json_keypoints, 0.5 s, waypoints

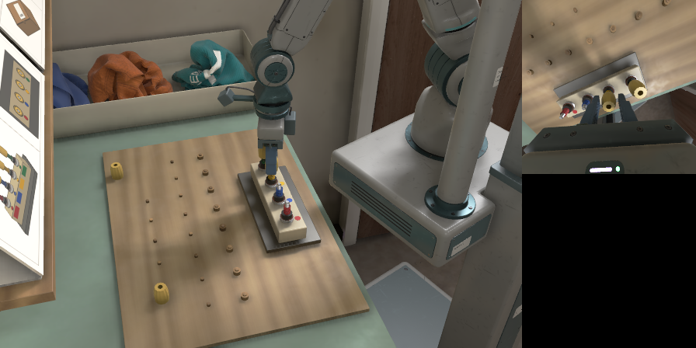R 224 325 112, 0 -1 -100, 76 -65 0, 33. Base. Camera -543 916 867, 63 -46 -63, -59 -81 0
{"arm": {"points": [224.4, 326.2, 231.8, 203.6, 342.6, 111.7, 244.3, 308.1, 111.8]}, "base": [0.0, 0.0, 0.000]}

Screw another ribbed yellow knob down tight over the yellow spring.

{"arm": {"points": [224.9, 326.4, 231.6, 199.8, 314.4, 111.9, 248.1, 336.8, 111.4]}}
